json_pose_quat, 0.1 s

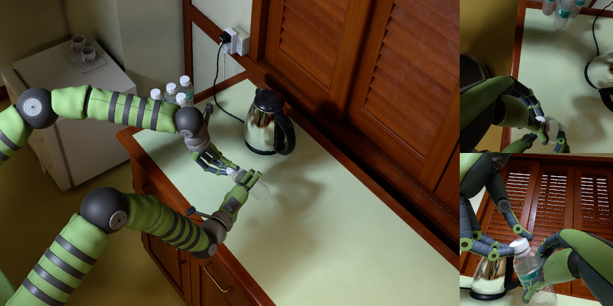R 858 -70 938, 74 45 -49, 59 -11 80, 48, tips 15 13 148, 23 77 144, 6 76 145. L 825 -34 1001, 56 -51 -65, 29 -62 73, 27, tips 15 -21 147, 24 -62 144, 6 -64 144. Camera 161 -860 2317, 40 50 -76, 80 -60 3
{"right": {"position": [0.858, -0.070, 0.938], "rotation": [0.152, 0.569, 0.649, 0.481], "gripper": 0.048, "thumb": [0.015, 0.013, 0.148], "index": [0.023, 0.077, 0.144], "middle": [0.006, 0.076, 0.145]}, "left": {"position": [0.825, -0.034, 1.001], "rotation": [0.355, 0.874, 0.252, 0.217], "gripper": 0.027, "thumb": [0.015, -0.021, 0.147], "index": [0.024, -0.062, 0.144], "middle": [0.006, -0.064, 0.144]}}

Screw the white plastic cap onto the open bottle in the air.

{"right": {"position": [0.858, -0.070, 0.939], "rotation": [0.152, 0.568, 0.650, 0.481], "gripper": 0.033, "thumb": [0.016, 0.031, 0.148], "index": [0.021, 0.059, 0.140], "middle": [0.006, 0.068, 0.143]}, "left": {"position": [0.824, -0.035, 1.001], "rotation": [0.281, 0.915, -0.024, 0.287], "gripper": 0.012, "thumb": [0.017, -0.048, 0.146], "index": [0.021, -0.045, 0.139], "middle": [0.006, -0.054, 0.140]}}
